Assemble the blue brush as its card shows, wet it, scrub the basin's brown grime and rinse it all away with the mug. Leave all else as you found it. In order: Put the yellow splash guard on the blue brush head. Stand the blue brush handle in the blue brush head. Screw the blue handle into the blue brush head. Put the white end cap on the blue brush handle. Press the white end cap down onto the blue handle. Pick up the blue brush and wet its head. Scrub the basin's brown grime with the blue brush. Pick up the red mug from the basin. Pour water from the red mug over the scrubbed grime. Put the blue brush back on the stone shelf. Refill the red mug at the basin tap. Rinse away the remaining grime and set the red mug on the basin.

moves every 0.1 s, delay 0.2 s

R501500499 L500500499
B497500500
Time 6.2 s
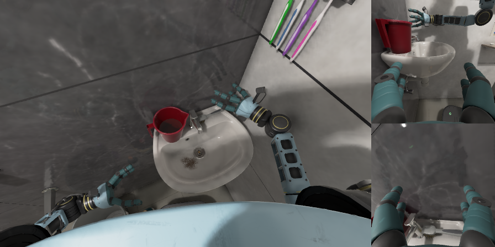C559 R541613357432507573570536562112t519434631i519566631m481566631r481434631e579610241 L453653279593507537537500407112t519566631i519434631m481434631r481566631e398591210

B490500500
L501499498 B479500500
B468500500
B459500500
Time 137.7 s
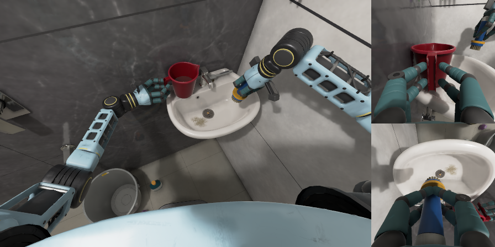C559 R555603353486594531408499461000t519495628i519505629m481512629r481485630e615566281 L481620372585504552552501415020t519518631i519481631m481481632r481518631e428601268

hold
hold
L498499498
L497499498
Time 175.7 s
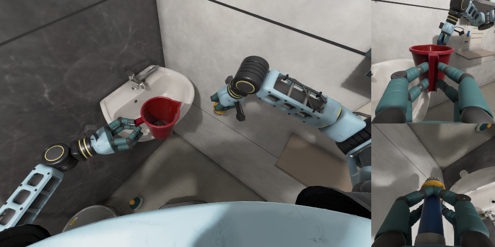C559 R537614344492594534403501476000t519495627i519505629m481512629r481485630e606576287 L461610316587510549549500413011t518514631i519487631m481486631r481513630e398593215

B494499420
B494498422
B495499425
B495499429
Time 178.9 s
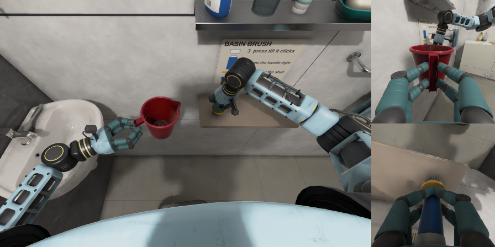C559 R538629354494597522403500476000t519495627i519505629m481512629r481485630e599580291 L461610316587511549549502413011t518514631i519487631m481486631r481513630e398593214

R500498499
hold
hold
hold
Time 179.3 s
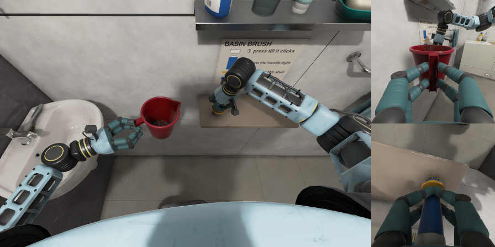C559 R538628354494597522403500476000t519495627i519505629m481512629r481485630e599580291 L461610316587510549549502413011t518514631i519487631m481486631r481513630e398593215

R500500499
R500501499
R500502499
R500503499
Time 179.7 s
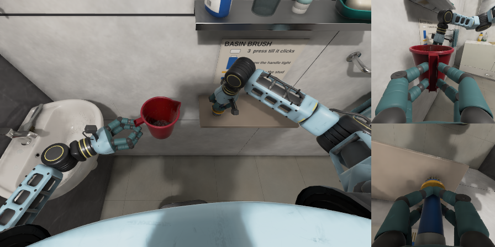C559 R538628354494597522403500476000t519495627i519505629m481512629r481485630e599580291 L461610316587510549549502413011t518514631i519487631m481486631r481513630e398593214

R501503499
R501503499
R501503499
R500504499
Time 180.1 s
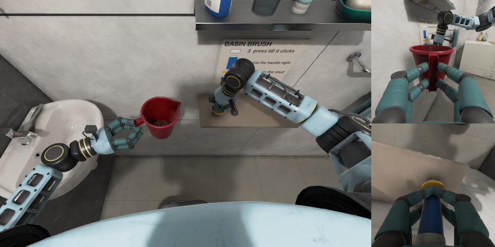C559 R538629354494597522403500476000t519495627i519505629m481512629r481485630e598580291 L461610316587510549549502413011t518514631i519487631m481486631r481513630e398593214

R500504499
R501499499 L500499499501500500500
hold
hold
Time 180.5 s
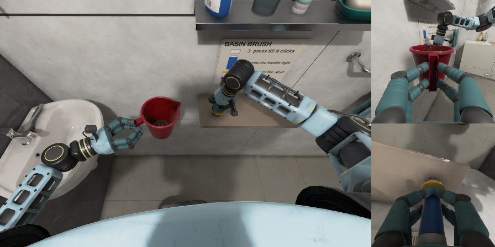C559 R538630354494597523403500476000t519495627i519505629m481512629r481485630e598580291 L461610316587510549549502413011t518514631i519487631m481486631r481513630e398593215

L501499499
hold
hold
Rt500513492i500475482m500471482r500532481
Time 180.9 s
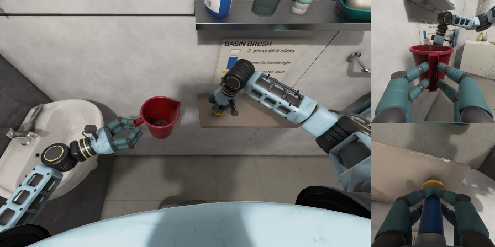C559 R538630354494597522403500476000t519495627i519505629m481512629r481485630e598580291 L461610316587510549549502413011t518514631i519487631m481486631r481513630e398593214

Rt500499499i500492494m500487493r500516492
Rt499481503i500516502m500510501r500493500
Rt499474504i500527503m500520502r500483501
Rt499476503i500530502m500521501r500481501
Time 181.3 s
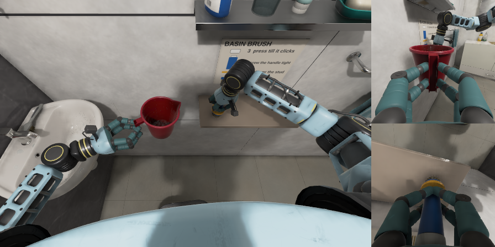C559 R538630354494597522403500476000t519494627i519505629m481512629r481485630e598580291 L461610316587510549549502413011t518514631i519487631m481486631r481513630e398593214

Rt500488501i500523501m500517501r500487501
Rt500497500i500508500m500506500r500495500
R500500499i500500501m500501500
Ri500497500m500498500
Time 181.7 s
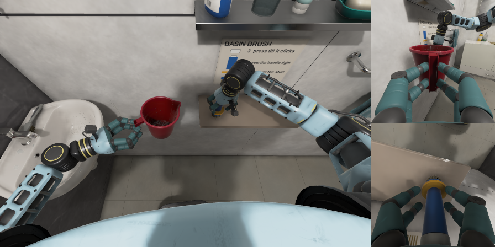C559 R538630354494597522403500476049t518468631i519533631m481532631r481469631e598580291 L461610316587510549549502413011t518514631i519487631m481486631r481513630e398593214

hold
hold
R501493494t500494500i500505500m500505500r500494500
R503487489
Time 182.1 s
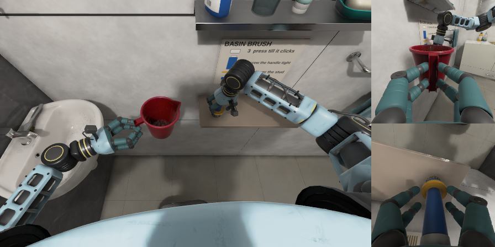C559 R538630354494597522403500476049t518468631i519533631m481533631r481468631e598580291 L461610316587510549549502413011t518514631i519487631m481486631r481513630e398593214

R505484482m500505500
R506486476
R508488467
R510489458
